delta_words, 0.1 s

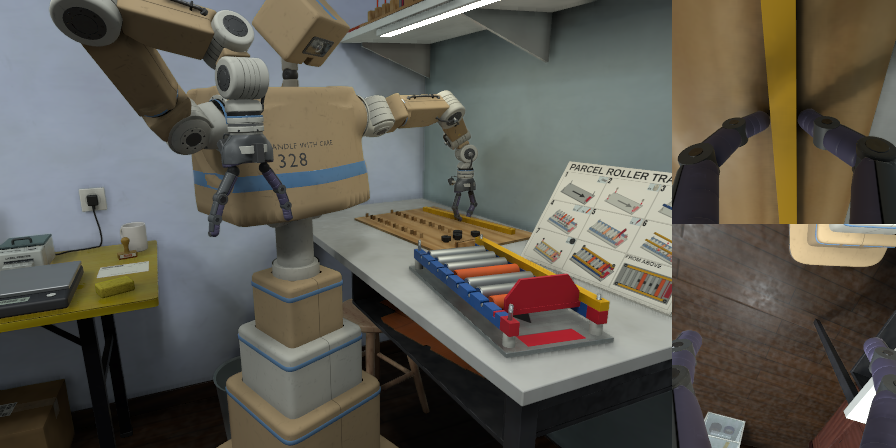R -150 182 772, 0 100 0, 75 0 66, 126, tips 0 -74 146, 0 74 147. L 463 402 1652, 0 100 0, 87 0 49, 22, tips 0 20 146, 0 -19 146. Base. Camera 428, -1 24 97, 100 3 0

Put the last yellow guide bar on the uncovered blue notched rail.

R right 0i500500500 L down 2 tipaway 0 close 20t500495500i500505500 B500500500
